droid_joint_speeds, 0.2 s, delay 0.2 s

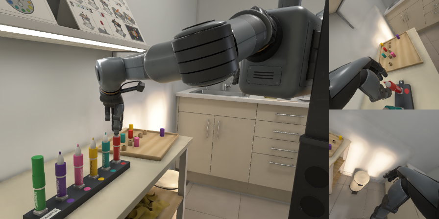R joints 48 146 -79 130 -48 22 159, 380 -424 282, 0 -1 -100, 100 -1 0, 96, tips 17 -13 122, 29 106 123, 6 107 125, -18 107 121. L joints -33 72 17 128 81 -51 -19, 419 382 143, 0 1 -100, -81 59 1, 32, tips 17 -22 124, 26 -70 124, 6 -71 125, -13 -40 66. Torso joints 686. Base. Camera -230 814 358, 69 -70 -18, -71 -71 4

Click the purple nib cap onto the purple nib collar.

[0.00, -0.01, 0.00, -0.01, 0.00, 0.00, 0.00, 0.00, 0.000, 0.000, 0.000, 0.000, 0.000, 0.000, 0.000, 0.000, 0.000, 0.000, 0.000, 0.000, 0.23, 0.18, -0.08, 0.16, -0.12, -0.12, 0.45, 0.67, 0.000, 0.000, 0.000, 0.000, 0.000, 0.000, 0.000, 0.000, 0.000, 0.000, 0.000, 0.000, 0.000, 0.000, 0.000, 0.00]
